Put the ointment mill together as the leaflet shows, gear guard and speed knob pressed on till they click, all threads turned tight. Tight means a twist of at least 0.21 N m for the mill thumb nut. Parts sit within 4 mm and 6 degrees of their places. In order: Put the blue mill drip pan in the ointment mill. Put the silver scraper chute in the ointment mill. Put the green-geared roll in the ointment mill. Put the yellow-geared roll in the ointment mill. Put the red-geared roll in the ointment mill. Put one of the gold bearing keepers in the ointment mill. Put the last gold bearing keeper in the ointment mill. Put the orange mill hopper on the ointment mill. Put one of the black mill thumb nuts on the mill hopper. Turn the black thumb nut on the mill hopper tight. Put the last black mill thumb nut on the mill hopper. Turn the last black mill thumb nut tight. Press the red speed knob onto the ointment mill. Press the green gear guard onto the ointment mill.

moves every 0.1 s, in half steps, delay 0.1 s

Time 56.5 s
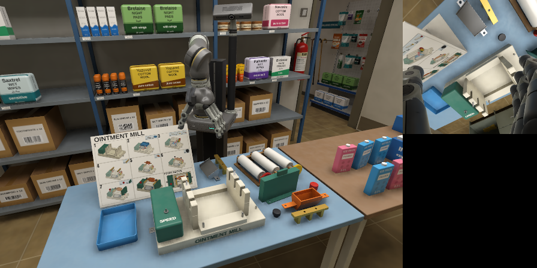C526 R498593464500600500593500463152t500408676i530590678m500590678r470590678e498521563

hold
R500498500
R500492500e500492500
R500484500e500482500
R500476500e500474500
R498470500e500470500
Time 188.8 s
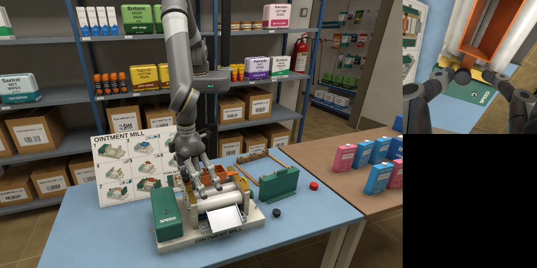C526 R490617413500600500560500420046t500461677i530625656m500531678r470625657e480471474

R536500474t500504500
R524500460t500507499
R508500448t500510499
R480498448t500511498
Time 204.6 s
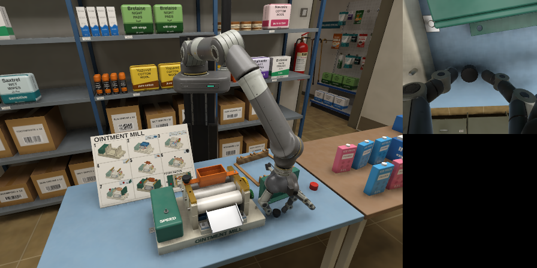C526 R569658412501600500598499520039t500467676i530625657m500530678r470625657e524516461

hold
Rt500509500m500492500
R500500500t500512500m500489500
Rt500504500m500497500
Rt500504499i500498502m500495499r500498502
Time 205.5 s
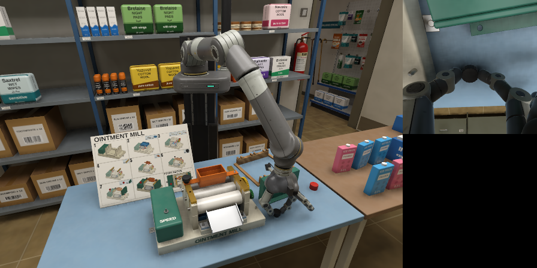C526 R569658412501600500598499520024t500475676i530619662m500523678r470619662e524516461

Ri500492506r500492506
Ri500492505r500492505
Ri500492505r500492505
R500482500i500492505r500492505
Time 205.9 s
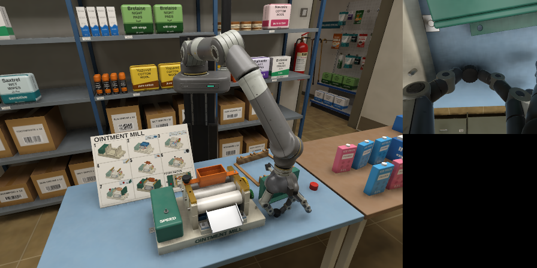C526 R569658412501600500598499520024t500476675i530608669m500523677r470608669e524516461

R500452500i500492505r500492505
R498420500500488500500i500493504r500493504
R496400502500466500500
R494392500500450500500
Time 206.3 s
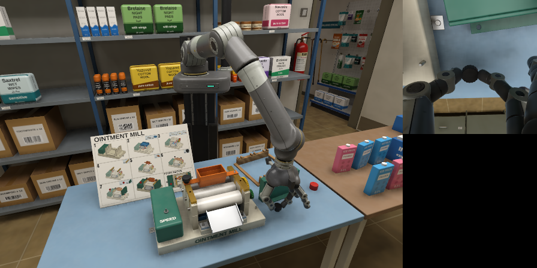C526 R569645412501600500596499528024t500476675i530600675m500523677r470600675e521503463

R492392498502442502500
R484394500502438502500i500499500r500498501
R474398502502438500500
R454412510502438500500
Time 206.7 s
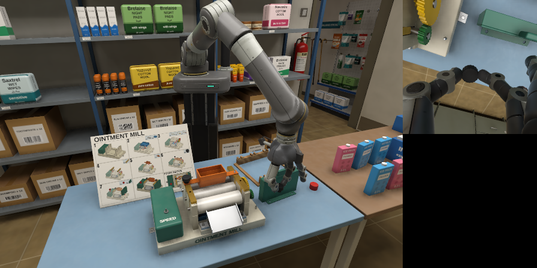C526 R566621412501600500575500567024t500476675i530598675m500523677r470598675e511486466

R432430520502438500500i500497501
R418448530502438500500
R412458538500438500500
R410470544500438500500
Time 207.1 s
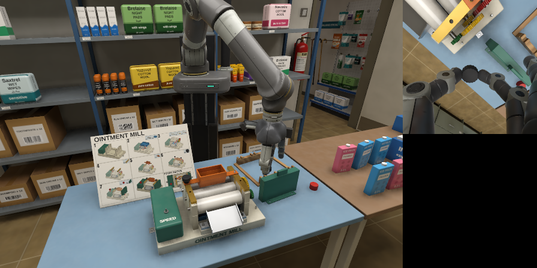C526 R551607417501600500536500593024t500476675i530595676m500523677r470597676e495473472

R408484546502440502500
R420506538502444502500
R440530528502452500500
R464542518502464500500
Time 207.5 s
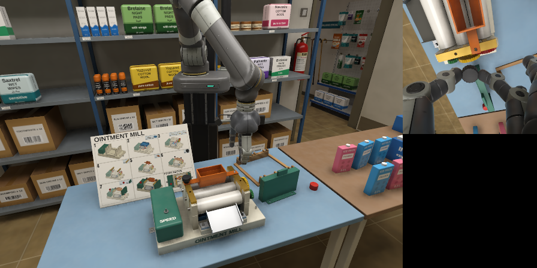C526 R533606426501600500491500600024t500476675i530595676m500523677r470597676e482468476

R484542508502478500500
R496530502502490500500
R500514500500496500500
hold
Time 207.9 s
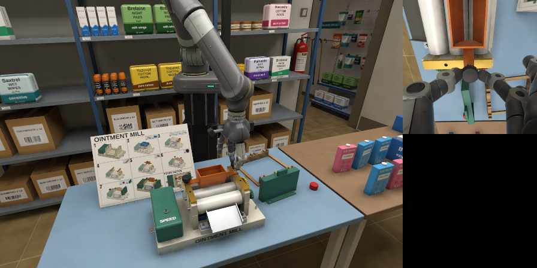C526 R530613428501600501476499597024t500476675i530595676m500523677r470597676e480472473

hold
hold
R500502498500500502500
R500506498
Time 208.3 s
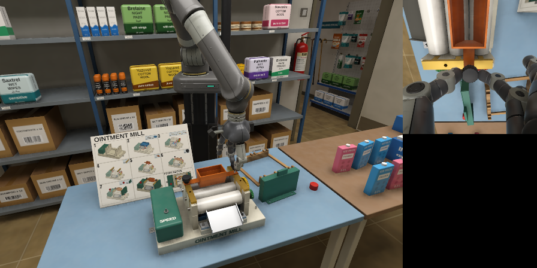C526 R529614428501600501476499597024t500476675i530595676m500523677r470597676e481472473

R500508498
R500508500
R500510502
R500510502
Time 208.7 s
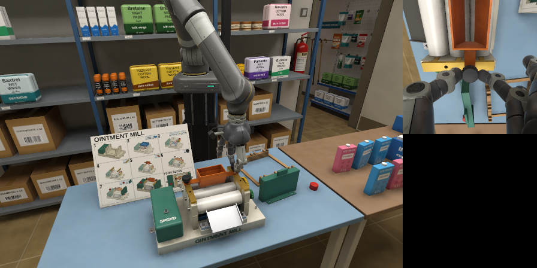C526 R529615428500600501476499597024t500476675i530595676m500523677r470597676e482473472

R500508502
R500500500
hold
hold
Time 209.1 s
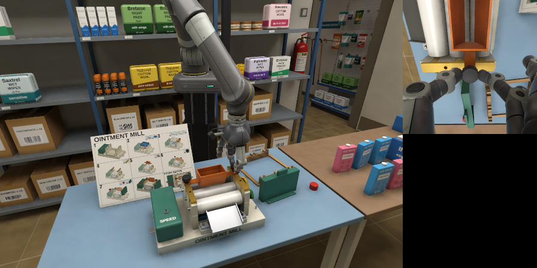C526 R529615427500600501476499597024t500476675i530595676m500523677r470597676e481473472

hold
hold
hold
hold
R500500502
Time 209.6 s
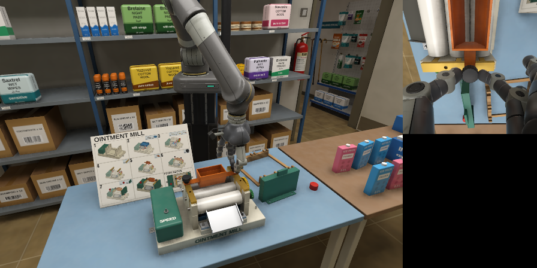C526 R529615427500600501476499597024t500476675i530595676m500523677r470597676e481473472

R502498502
R502500502
R500504500
R500508500
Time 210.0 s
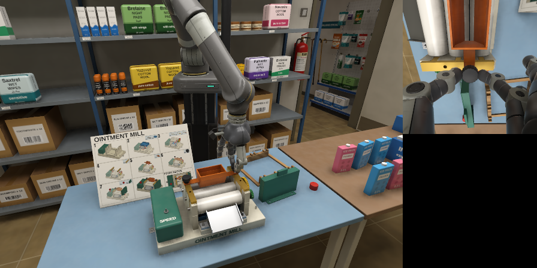C526 R530616428500600501476499597024t500476675i530595676m500523677r470597676e482473472

R500508500
hold
R500504500
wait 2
R500504500500546500500
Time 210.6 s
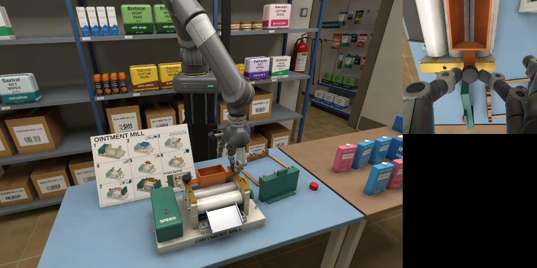C526 R530616428500600501476499597024t500476675i530595676m500523677r470597676e482473472

R500504500500592502500
R500504500500606502500
R500504500498606500500
R500504500498606500500
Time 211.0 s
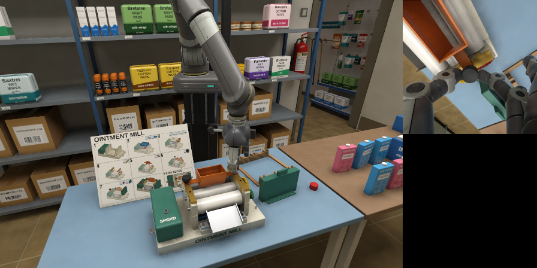C526 R530616428500600501549499587024t500476675i530595676m500523677r470597676e488470474

R500504500500608502500
R500504500500608502500
R500504500500606500500
R500502500500606500500
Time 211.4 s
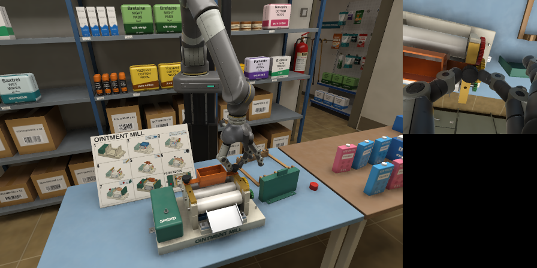C526 R530616428500600501597500524024t500475675i530595676m500522677r470597676e496468476

R500502498500608502500
R500504498500608502500
R500504500500606502500
R498502500500606500500
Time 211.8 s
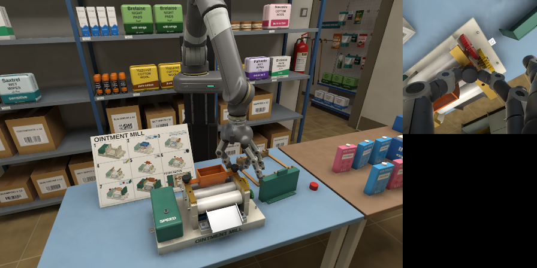C526 R530616428500600501584501445024t500475675i530595676m500522677r470597676e505466478

R498502500500608500500
R500502500500608502500
R500502500500608502500
R498502500500606502500
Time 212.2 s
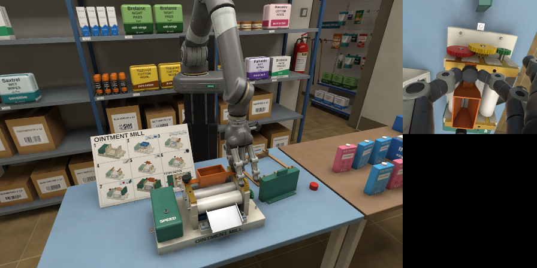C526 R530616428500600501516501401024t500475675i530595676m500522677r470597676e514466481

R498502500500598502500
R500502500500562500500
R500502500500522500500
hold
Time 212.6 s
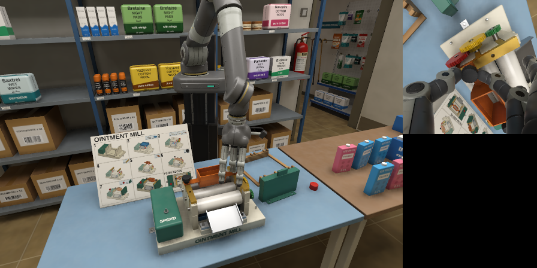C526 R530616428500600501469500405024t500475675i530595676m500522677r470597676e519466482

hold
Rt500506499m500492498
R498500500t500499500m500499500
Rt500499500m500501500
R500502500500494500500t500498500m500503500
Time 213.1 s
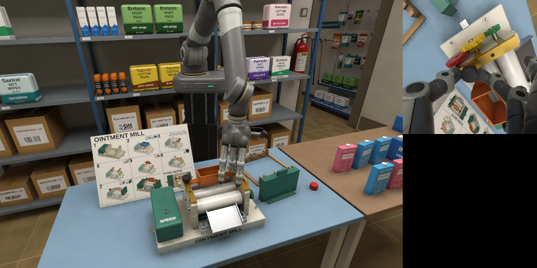C526 R530616428500600501469500405027t500473676i530595676m500524677r470597676e520466482

R500504500500462500500t500497500m500504500
R494504496498434500500t500495500i500509496m500505500r500508496
R472502474498452500500t500495500i500519490r500516491
R458500458500482500500i500522486m500503501r500520487
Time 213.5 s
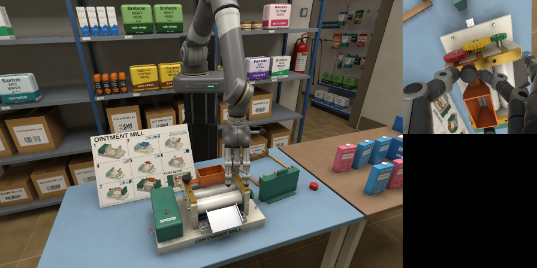C526 R527617426499600500502500400037t500468676i530604672m500528677r470605672e515466480

R484500480i500517487r500516488
R520500510i500511491r500509492
R542498518i500507494r500508493
R550498506i500505497
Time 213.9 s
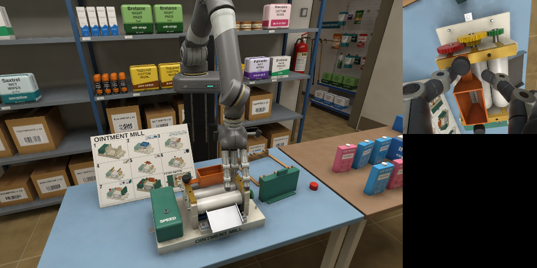C526 R528617425499600500504500400042t500465676i530622659m500530678r470616664e515467480

R546500484r500508494
R532500466t500504499r500507494
R514500456t500505499r500505496
R496500452t500507499r500503497
